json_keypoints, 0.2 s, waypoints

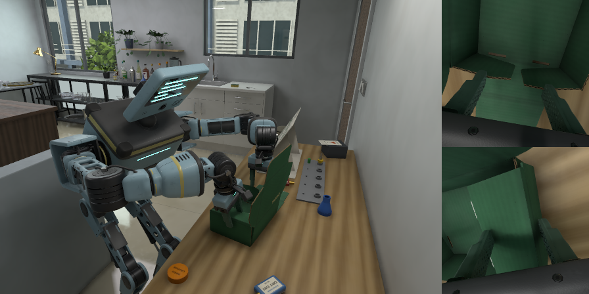R 578 -17 78, 7 29 -95, 8 -95 -29, 60. L 560 203 89, 2 0 -100, -100 -3 -2, 73. Base. Camera 992 -672 614, -55 76 -35, 80 59 2
{"right": {"points": [568.9, -52.2, 192.0, 574.5, 20.9, 88.9, 581.1, -55.3, 66.1]}, "left": {"points": [558.3, 203.3, 209.4, 513.8, 201.2, 88.6, 607.0, 204.3, 90.2]}, "base": [0.0, 0.0, 0.000]}

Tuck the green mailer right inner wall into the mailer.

{"right": {"points": [558.8, -28.9, 179.3, 580.1, 21.7, 65.8, 586.8, -55.5, 59.2]}, "left": {"points": [558.7, 203.3, 197.9, 512.4, 201.9, 77.7, 606.3, 205.0, 78.2]}, "base": [0.0, 0.1, 0.000]}
